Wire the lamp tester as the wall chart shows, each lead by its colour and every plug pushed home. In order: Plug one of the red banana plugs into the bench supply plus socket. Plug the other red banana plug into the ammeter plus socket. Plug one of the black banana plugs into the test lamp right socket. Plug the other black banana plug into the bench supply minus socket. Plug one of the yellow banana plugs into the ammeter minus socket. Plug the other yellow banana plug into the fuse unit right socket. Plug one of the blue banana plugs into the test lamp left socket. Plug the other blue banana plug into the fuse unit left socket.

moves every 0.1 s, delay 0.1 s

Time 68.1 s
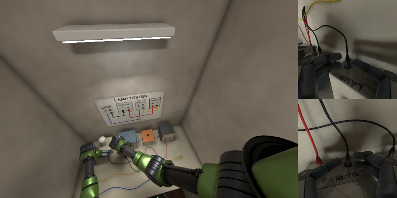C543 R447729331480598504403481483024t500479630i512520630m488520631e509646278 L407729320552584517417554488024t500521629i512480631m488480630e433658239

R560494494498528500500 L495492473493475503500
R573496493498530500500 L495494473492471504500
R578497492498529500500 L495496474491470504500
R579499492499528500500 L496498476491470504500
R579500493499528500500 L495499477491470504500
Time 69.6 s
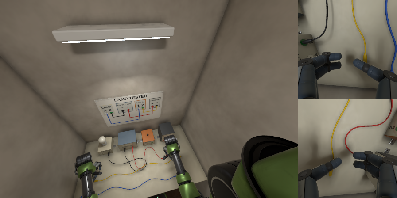C543 R544728323492598520453478586024t500479630i512520630m488520631e547658241 L398728291503598522497522402024t500521629i512480631m488480630e442659223

R558519496494524499500 L492519472494476503500
R541521497494519499500 L494520476494482502500
R522516499496511499500 L496515484496490501500
R510509499 L498508492498495500500
R503503500499502499500
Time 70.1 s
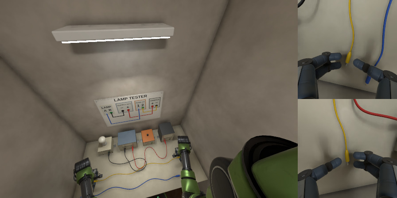C543 R561735321497599515477485596024t500479630i512520630m488520631e545659247 L395735282495599514522515404024t500521629i512480631m488480630e443658222

hold
hold
hold
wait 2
L499500499
hold
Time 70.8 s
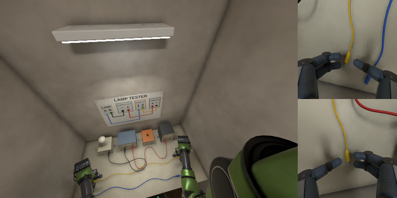C543 R561736322497599514477485596024t500479630i512520630m488520631e545659247 L395735282495599514522515404024t500521629i512480631m488480630e443658223

hold
hold
R499506499497500499500 L500506499497504500500
R499512500494500498500 L500512499493507499500
R500517501492500497500 L499517499491510499500
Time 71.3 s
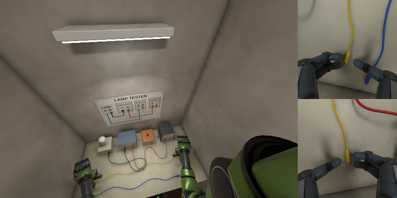C543 R561737322498599511477488597024t500479630i512520630m488520631e546659250 L395737282496599511518512402024t500521629i512480631m488480630e441659225

R500518501492500497500 L499518500490510499500
R500516501492500498500 L499516500492509499500
R500512500494500499500 L499512499494507499500
R500506499 L500506498
R500505499499500500500 L501504498499502500500
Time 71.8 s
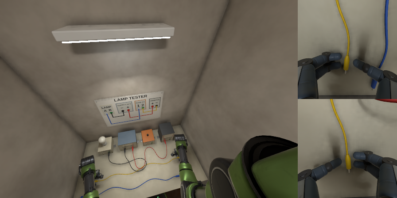C543 R561743322501600501477500597023t500480628i512520630m488520631e547659258 L394743282499600500506500400023t500520628i512479630m488480630e437659231

Lt500501502i500501500
Rt500498502 Lt500502502
L500503500500500500500t500503503
hold
Rt500498503 Li500500501
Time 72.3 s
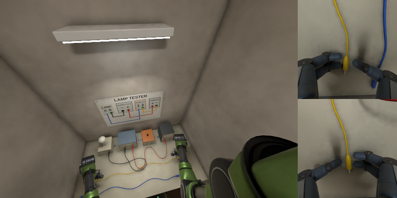C543 R561743322501600500477500597023t500480628i512520630m488520630e547659259 L394743282499600499506499400022t500519628i512480630m488480630e437659231

Rt500502502i500496500m500496500 Lt500499502i500504500m500504500
Rt500503501m500495500 Lt500497501i500505500m500505500
Rt500503501i500495500m500495500
Rt500503501i500496500m500495500 Lt500497501i500505500m500505500
Rt500503501i500496500m500495500 Lt500497501i500504500m500505500
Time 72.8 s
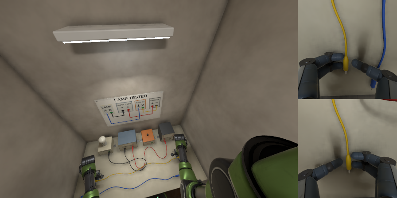C543 R561743322501600500477500597015t500483628i512515630m488514630e547659259 L394743282499600499506499400015t500517628i512485630m488485630e437659232

Rt500503501i500496500m500495500 Li500504500m500505500
Ri500496500m500495500 Lt500497502i500504501m500505501
R500503500t500503502i500496501m500495501 Lt500497502i500504501m500505501
Rt500498502i500496501m500500501 Lt500502501i500504500m500502500
Ri500495500m500501500 Lt500498499i500502498m500502498
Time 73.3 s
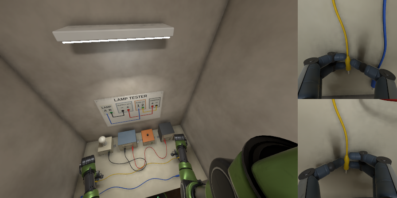C543 R561743322501600500477500597007t500485628i512510631m488509631e547659259 L394743282498600500506500400007t500514629i512490631m488491631e437659231

Rt500501500i500499499m500498499 Lt500494496i500504496m500505496
Rt500505498i500498498m500494497 Lt500491495i500506496m500507496
Rt500509496i500495497m500492496
Rt500510495i500494497m500492496
Ri500494497
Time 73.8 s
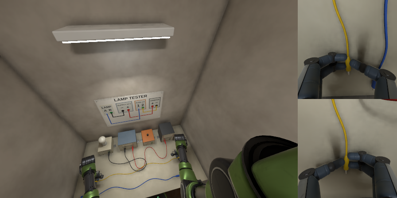C543 R561743322501600500477500597005t500487627i512509630m488508630e547659258 L394744282498600500506500400005t500513627i512491629m488492629e437659231

Rt500508496
R500502499 L500501499
R500499499501500500500 L501498499
R500494498503500501500 L501494499
R500490498505500501500 L501490499
R500487498506500501500 L500487498
R500491498504500501500 L500490497
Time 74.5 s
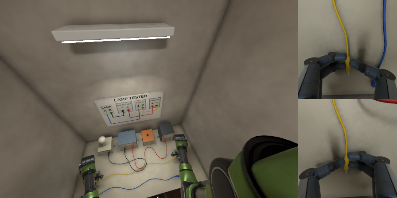C543 R561741321501600505477495597004t500487627i512509630m488508630e546659253 L395741281498600500506500400005t500513627i512491629m488491630e438659229

R500495498
hold
hold
R500500500
R500498500500499500500 L501498500500501500500
